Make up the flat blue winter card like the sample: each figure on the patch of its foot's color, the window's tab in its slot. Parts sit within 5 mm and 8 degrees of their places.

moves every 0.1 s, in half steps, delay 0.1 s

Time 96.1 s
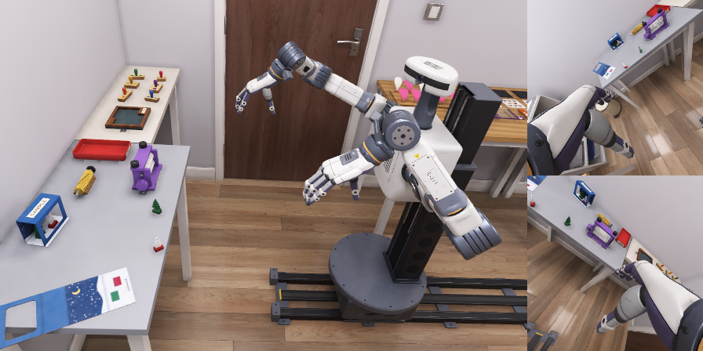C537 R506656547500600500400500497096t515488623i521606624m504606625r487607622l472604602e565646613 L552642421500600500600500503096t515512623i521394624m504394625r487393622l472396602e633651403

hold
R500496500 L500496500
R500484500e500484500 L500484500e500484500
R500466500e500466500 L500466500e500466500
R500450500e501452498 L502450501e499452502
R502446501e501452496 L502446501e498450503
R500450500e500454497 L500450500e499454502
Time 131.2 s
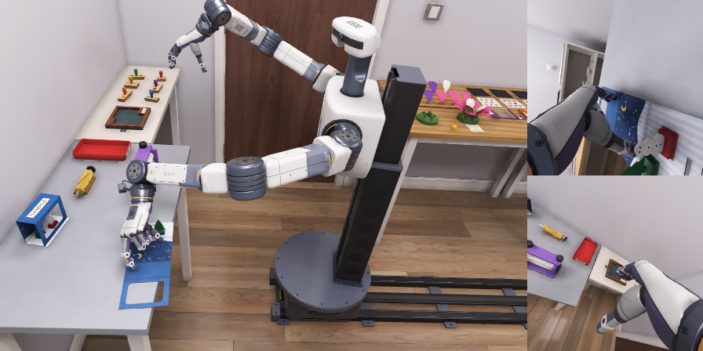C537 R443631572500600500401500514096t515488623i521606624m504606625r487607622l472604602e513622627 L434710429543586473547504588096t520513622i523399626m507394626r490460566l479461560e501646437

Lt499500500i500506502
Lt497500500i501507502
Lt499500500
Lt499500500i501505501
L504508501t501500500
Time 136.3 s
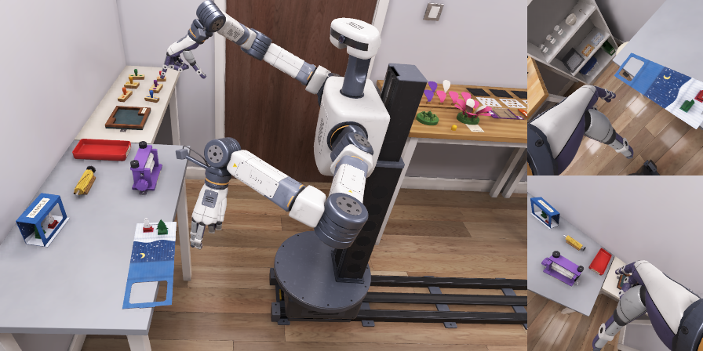C537 R440631546500600500400500497084t517469614i521606624m505529588r492526591l481532597e498622610 L479683425497596528521473594096t515512623i524394624m507394626r490460566l479461560e563644399

Rm500500494r500498493l503499497 B500500569
Rm500501495r500500494l503499497 B500500574
Rm500501495r500500495l503499497 B500500578
Rm500502496r500500495l502500497 B500500582
Rm500502496r500501495l502500497 B500500582
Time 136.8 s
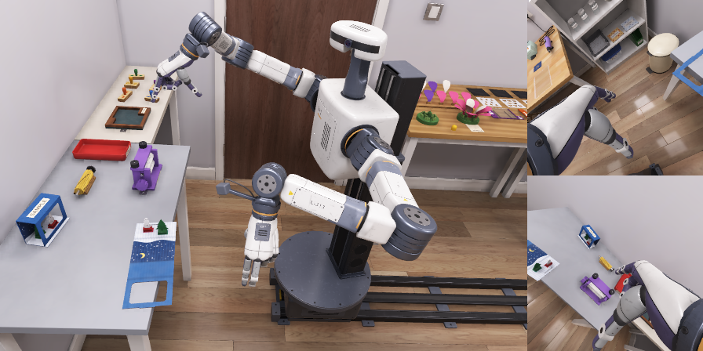C537 R444631503500600500405500470084t517469614i521606624m505529578r492524581l482529592e482622579 L514683398489596526494473596096t515512623i524394624m507394626r490460566l479461560e604644395

Rm500502496r500501495l502500497 B500500582
Rm500502496r500501496l503499496 B500500582
Rm500502496r499501496l503499496 B500500581
Rm500503497r499501496l503500496 B500500580
Rm500503497r499502496l502500496 B500500576
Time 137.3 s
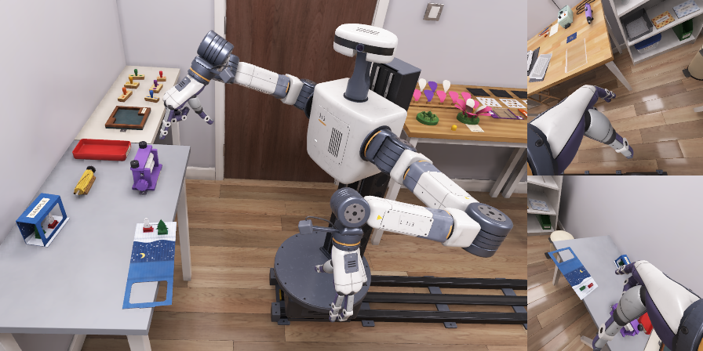C537 R461631459500600500418500443086t517469614i521606624m505533571r492526574l483527587e475621543 L561683380482596522466473590096t515512623i524394624m507394626r490460566l479461560e647644404

Rm500503497r500502496l502500496 B500500571
Rm500503497r500502496l502500496 B500500567
Rm500503497r500502496l502500496 B500500562
Rm500503497r499502497l502500496 B500500555
Rm500503497r499503497l502500496 B500500548
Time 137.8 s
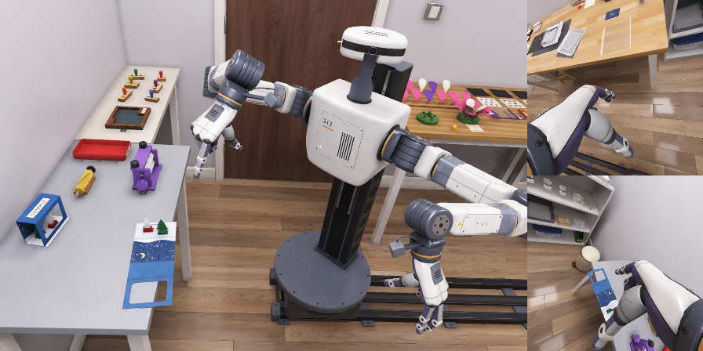C537 R486631428500600500435500424088t517469614i521606624m505538566r492529567l483527580e477621514 L602683376477596516444473578096t515512623i524394624m507394626r490460566l479461560e678644420

Rr499503497l502500496 B500500539
Rr500503497l502500496 L499500502 B500500531
Rr500503497l502501496 B500500523
Rr500503497l502501496 B500500514
Rr499503497l501501496
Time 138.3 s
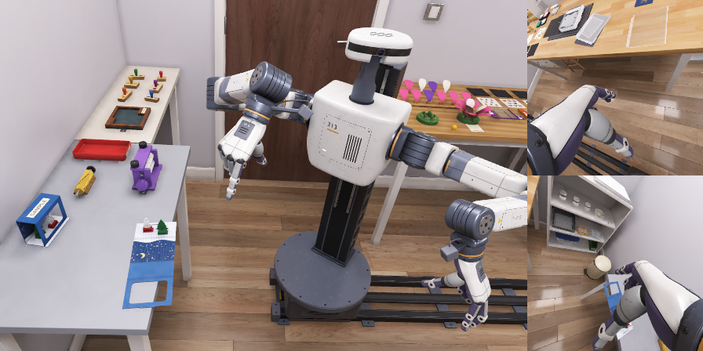C537 R501631415500600500445500416089t517469614i521606624m505540564r491534562l483527574e481622501 L622683378475596513435473571096t515512623i524394624m507394626r490460566l479461560e690644430

Rr499503497l501501496
Rl501501496
Rl501501496
Rl501501496
Rl501501496
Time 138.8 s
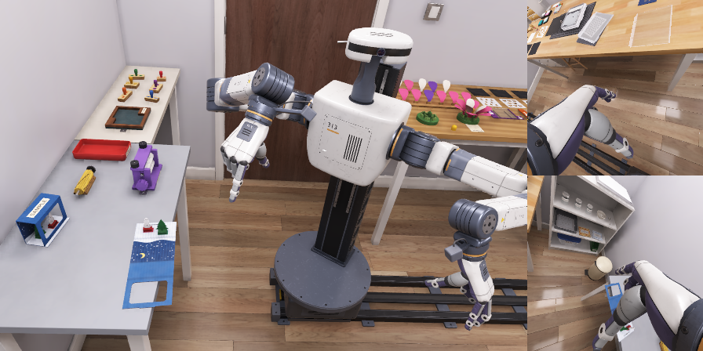C537 R501631415500600500445500416089t517469614i521606624m505540564r490537558l482529568e481622501 L622683378475596513434473571096t515512623i524394624m507394626r490460566l479461560e690644430

Rl501502496
hold
Rl500502497
Rl500502497
Rl500502497 Lt500497501i500501500m500501499
R492506504501498498500l500502497 L491502505496500502500t500485502i500512501m500512500
R479516511507496495500l500502497 L476504514489502504500i500514501
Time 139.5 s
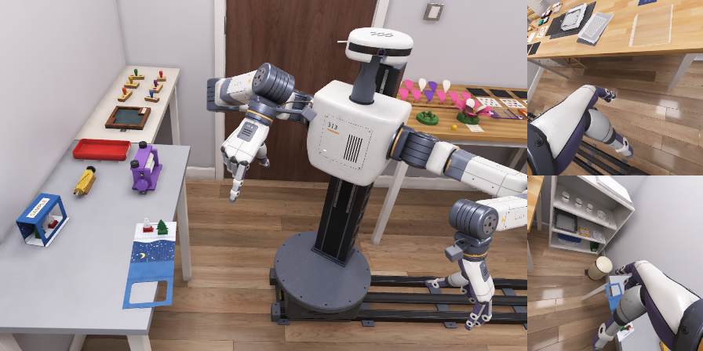C537 R501631415500600500446500416089t517469614i521606624m505540564r490537558l480532561e480622501 L622683379475596513435473571095t515508624i524398625m507398625r490460566l479461560e690644430

R453532524510492490500l500502497 L451510527479504507500i500513500m500512500
R430548537515488484500l500502497 L424516542469506511500i500512500m500512500
R413560546516484480500l500502497 L402520553462508516500i500512500m500512500
R404568551516482477500l500502497 L391522557461510520500t500499498i500512500m500512500
R399572553514482476500l500503498 L387524556464512523500t500493499i500512500m500512500e452490464
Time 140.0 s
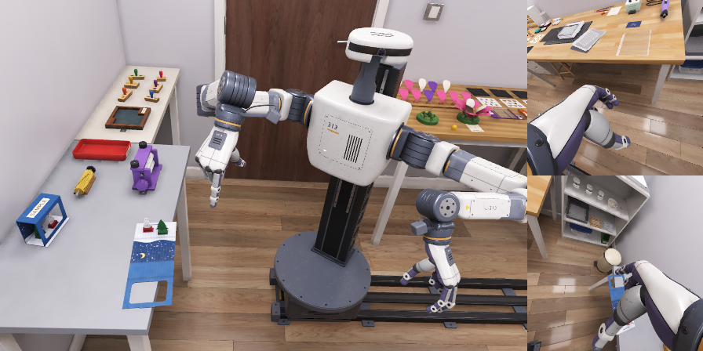C537 R484643424513598513457518412089t517469614i521606624m505540564r490537558l479536556e470632510 L602687388464593488441487580062t515496625i524420625m507418625r490460566l479461560e686645427

R399572553511480476500l500502498 L387526553469514526500t500491500i500505500m500511500
R399570553507480475500e463548557 L386526548473514527500t500490500i500505500m500505500
R401570554503482474500 L386528545479516529500t500489500m500503500
R401570554499482476500 L384526541486518530500t500494500i500501500
R403572556496484479500 L384526534494518531500t500497499i500504499m500504499l500500499e422518464
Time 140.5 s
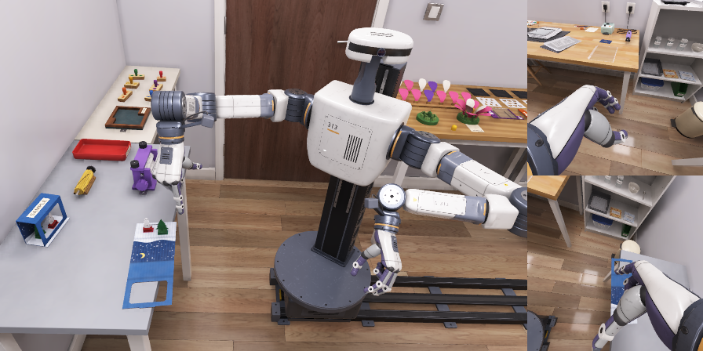C537 R459662439532592522478530407089t517469614i521606624m505540564r490537558l479537554e460646524 L572693400441577476455493589038t515482625i524428625m507428625r490460566l479461560e668646416

R403570556492484481500 L382528527502516532500t500496500i500501500m500501500l501500500e422532469
R403570556489486481500 L381528521510516536500t500494499i500502500m500502499
R401572557486488482500 L379530514519516538500t501488498i499505499m500505499r500500497l500499498e446600488
R403570556484490485500 L381526505526514535500t500499500i500499500m500499500r500500501l499500500e453624498
R408572555481492488500 L382530498534510537500r500500501l500500501e451636510
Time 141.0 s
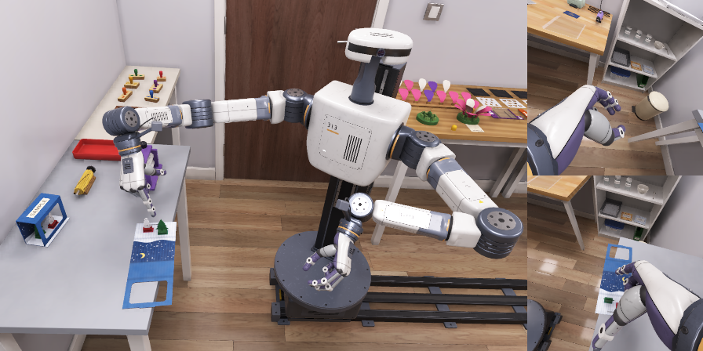C537 R434680453544588517493522403089t517469614i521606624m505540564r490537558l479537554e457656532 L540699406418557493472472592025t516473623i523433625m507433624r490460564l478460558e650663410

R416572551482494491500 L378528493543508539500e444626519
R436574539485496493500 L377532487550504540500e434626532
R465576521490498497500 L381532480557500537500e428600533
R488572509 L386532476561496536500e422568528
R500564503 L387530475565494534500e416544523
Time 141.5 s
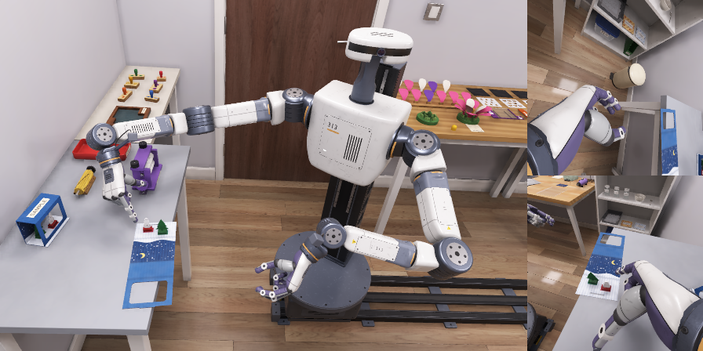C537 R421698461549587509497511401089t517469614i521606624m505540564r490537558l479537554e458662532 L508706404404526514491429569033t515477624i524429625m507429625r490460566l479461560e633690417

R504548498 L387528475569490532500e409532525
R504532498 L393528474570486527500e404524528
R501516498 L399524476568486523500e401514532
R502508501 L402524476566486519500e398500532
L411518478553488514500e401488532
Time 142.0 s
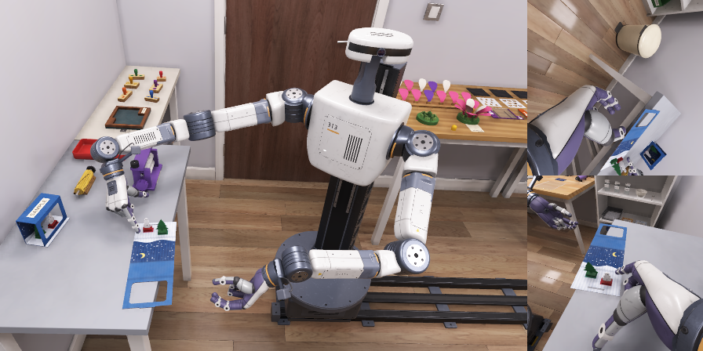C537 R422706461549587509497511401089t517469614i521606624m505540564r490537558l479537554e458666532 L481712399401495510507402517033t515477624i524429625m507429625r490460566l479461560e608695424

R500500500 L422514479537490509500e408482532
L443510485519494505500
L462506490
L481502492
L492500497
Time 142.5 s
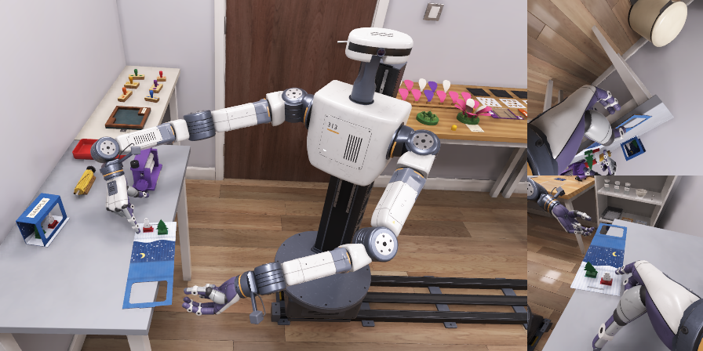C537 R422706461549587509497511401089t517469614i521606624m505540564r490537558l479537554e458666533 L467714396401489504511401500033t515477624i524429625m507429625r490460566l479461560e591692430

hold
hold
hold
R500502500
R499508504
R498516509
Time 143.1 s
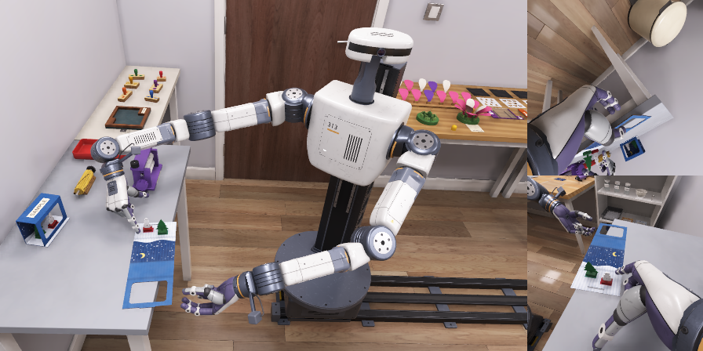C537 R422707461549587509497511401089t517469614i521606624m505540564r490537558l479537554e458666533 L467714396401490504510401500033t515477624i524429625m507429625r490460566l479461560e591691430

R497518510
R498516509
R499512507
R499510504
R499512504
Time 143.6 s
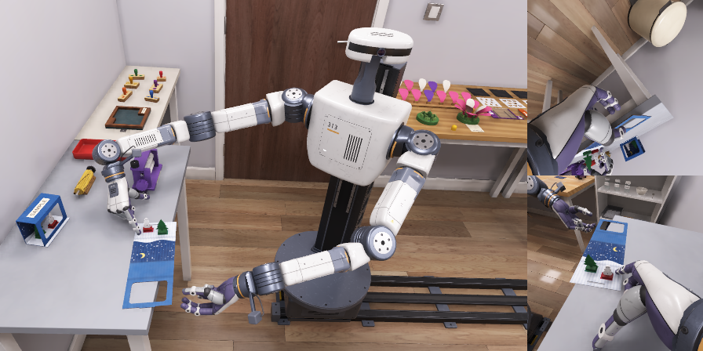C537 R421710463549587508497511401090t517469614i522607624m505540564r490537558l479537554e458668535 L467714396401490504511401500033t515477624i524429625m507429625r490460566l479461560e591691430

R499514504
hold
R500512503
hold
hold
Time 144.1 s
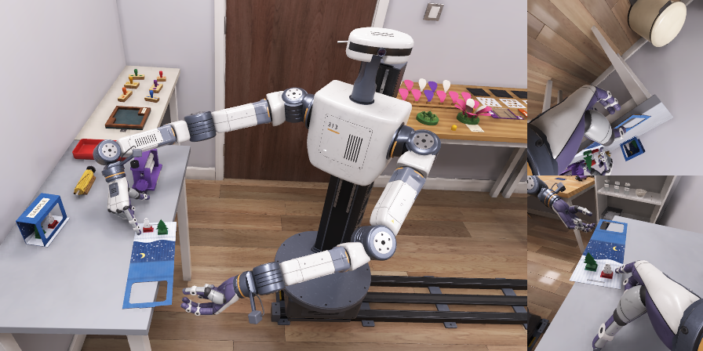C537 R421711464549587507497509400091t517469614i523608623m505540564r490537558l479537554e458669535 L467714396401489504511401500033t515477624i524429625m507429625r490460566l479461560e591691430

Lt500499500m500501500
L491502498t500495500i500504500m500504500
R500512503 L484502498
R500514503 L474500497t500496500i500504500m500504500
L467502497t500496500i500504500m500504500
L464502497t500496500i500504500m500504500e454464517
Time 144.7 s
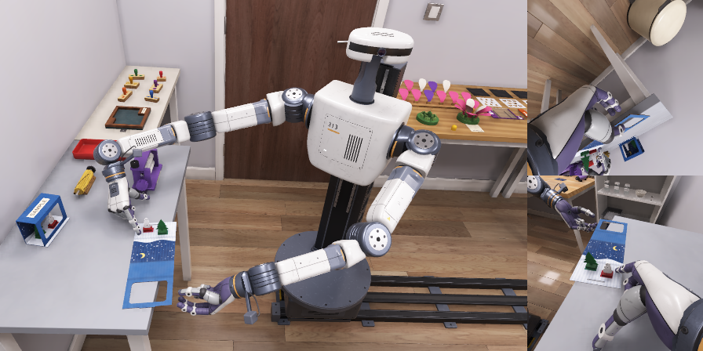C537 R421711464548587506497509400091t517469614i524609623m505540564r490537558l479537554e458669536 L463714395401489504511401500022t515471624i524434625m507434625r490460566l479461560e585688433

L465502496501498498500t500496500i500504500m500504500e455460518
R502514501 L475502493t500496500i500504500m500504500e463466514
L484502498t500496500i500504500m500504500e474478513
L492502497500500500500t500496500i500505500m500505500e488488506
R502514501 L496502499t500496500i500505500m500505500
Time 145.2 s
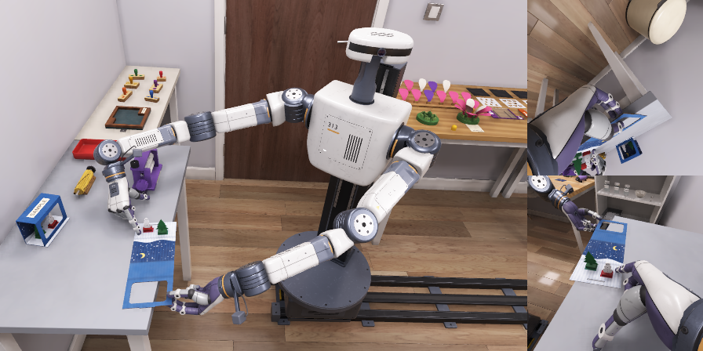C537 R421711464549587506497509400091t517469614i524609623m505540564r490537558l479537554e458669536 L457714395401489503511401500009t515465624i524441625m507441625r490460566l479461560e577681436

Lt500496500i500505500m500505500
Lt500496500i500505500m500505500
Lt500496500i500505500m500505500
R500516503 Lt500496500i500505500
Lt500491497i499504498m499503498r500500499l500500499
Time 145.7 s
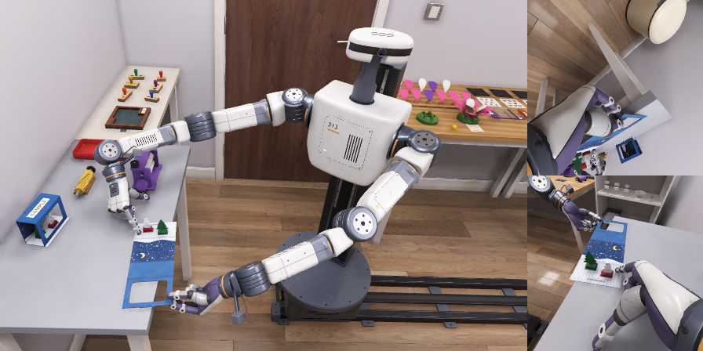C537 R421711464549587506497508400091t517469614i524610623m505540564r490537558l479537554e458669536 L457714395401490503511401500000t515462625i524447626m507447626r490460566l479461560e577681436

Lt502482492i497507496m499507495r500500497l500500497
Lt503474487i497510494m499511493l501500497
Lt503476489i497511495r500500497
Li497512495r500500497l501499498
Ll500500498
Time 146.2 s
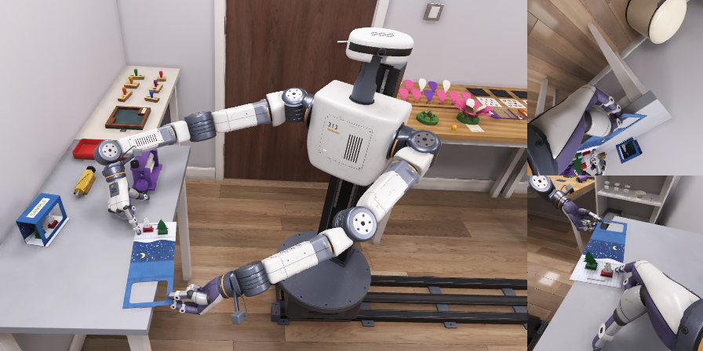C537 R421711464549587506497508400092t517469614i524610623m505540564r490537558l479537554e458669536 L457714395401490503510401500000t515459624i523447625m508448625r490460562l479460556e577681437

R502516501 Lr500500497l500500498
L498504496r500500497l500500498
hold
Li498511495r500499497l500499498
hold
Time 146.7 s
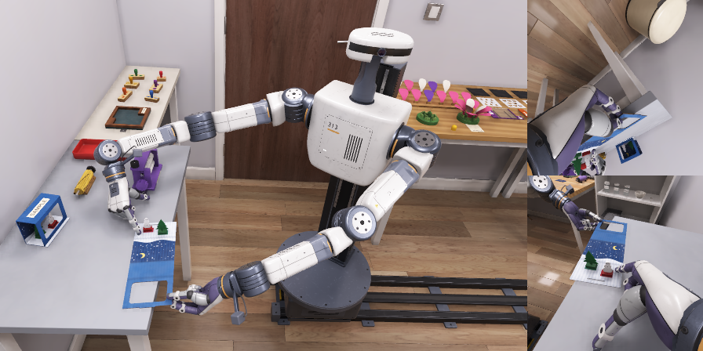C537 R421711464549587506497508400092t517469614i525610623m505540564r490537558l479537554e458669536 L457714395401490503510401500000t515459624i523448625m508448624r491460558l479460553e576681437

hold
L498492496491500498500r499499499l500499499
L498480496480500497500e521492476
L498466499470500496500e533480462
L500462503464500494500r500498499
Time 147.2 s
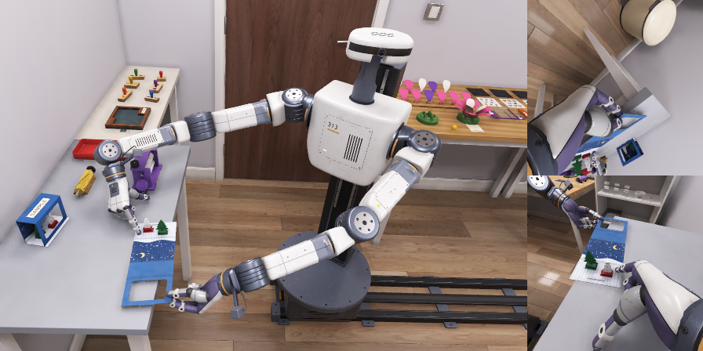C537 R421711464549587506497508400092t517469614i525610623m505540564r490537558l479537554e458669536 L457710395400492504509401512000t515459624i523447625m508448624r490458556l478459552e580679433

L499458504461500495500
L498458506461500495500
L498458509461500495500
L499460512459500493500e511472483
L497460513459500493500e509492492
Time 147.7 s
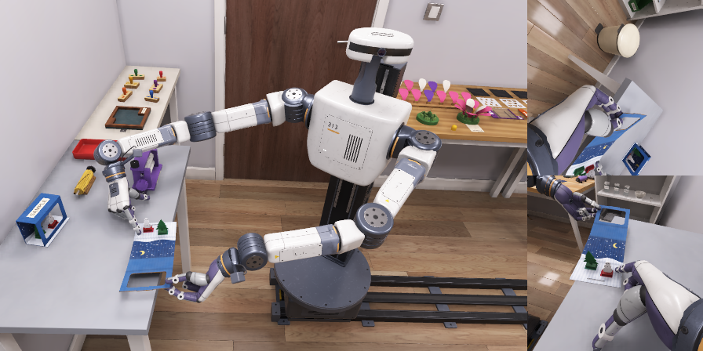C537 R421711464549587506497508400092t517469614i525610623m505540564r490537558l479537554e458669536 L457699397400499506504411546000t516459624i523447625m508448624r490457556l478458551e585671426

L495460516459500493500e503508500
R500516503 L495462519461500495500e502518504
L494464521460500496500e499522507
L494464523458500495500e497526510
R502516501 L494466523458500495500e494528513
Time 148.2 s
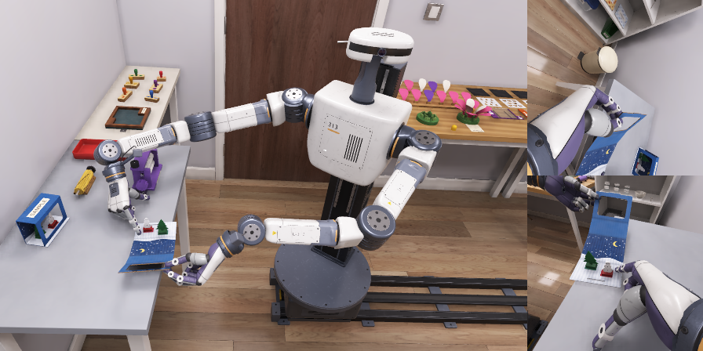C537 R421711464549587506497508400092t517469614i525610622m505540564r490537558l479537554e458670536 L457689402400506505500433574000t516459624i523447625m508448624r490457556l478458551e585674427

L493468525459500493500e491530518
L493470528461500495500e490520515
L494472531459500493500e492500507
L492474529459500493500e493482499
L492476529458500495500e494472495
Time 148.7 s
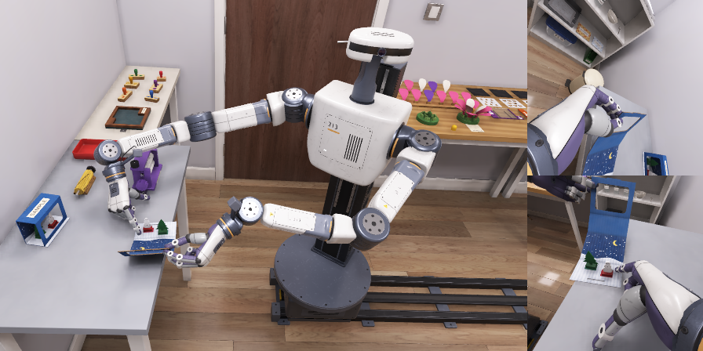C537 R421711464549587506497508400092t517469614i525610622m505540564r490537558l479537554e458669536 L456681409401513501497463593000t516459624i523446625m507449624r490457556l478458551e583676429

L492478532461500495500e491476498
L492480532461500495500e490484503
L493482535459502493500e491490505
L492486532459500493500e491498508
L493488535459500493500e490502510
